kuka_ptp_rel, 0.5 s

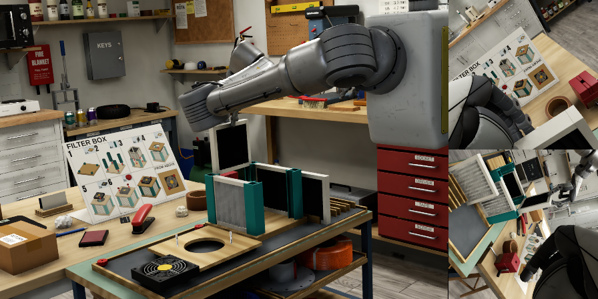R joints 19 68 6 94 104 -77 -87, 624 -522 342, 57 1 -82, 5 100 5, 25, tips 14 22 134, 16 80 135, 7 47 80, -11 43 71. L joints 69 26 -59 98 37 -93 75, 708 -12 322, 1 0 -100, -100 -2 -1, 14, tips 16 -34 134, 26 -64 136, 7 -65 135, -11 -46 60. Torso joints 801. Base. Camera -586 1201 617, 72 -66 -21, -69 -73 -7

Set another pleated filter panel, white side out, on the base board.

R: GRIP(25.1)
L: PTP_REL {A1 -0.51, A2 -0.05, A3 -0.26, A4 0.00, A5 -0.49, A6 0.33, A7 0.10}
L: GRIP(0.0)
